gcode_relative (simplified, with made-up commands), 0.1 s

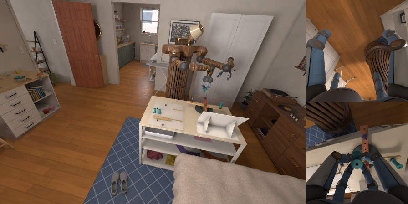R 496 51 1058, -1 -1 -100, 100 -6 0, 18, tips 0 -19 178, 18 0 179, 0 19 178, -19 0 179. L 251 665 1079, 0 0 -100, 95 -31 0, 195, tips 0 110 179, 110 0 179, 0 -110 179, -110 0 179. Base. Camera 1699 -1247 1790, -78 34 -53, 37 93 6

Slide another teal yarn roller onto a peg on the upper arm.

T1 G91 G1 X1.2 Y13.4 Z-0.9 A0.2 B-0.1 C-0.1 S3.9
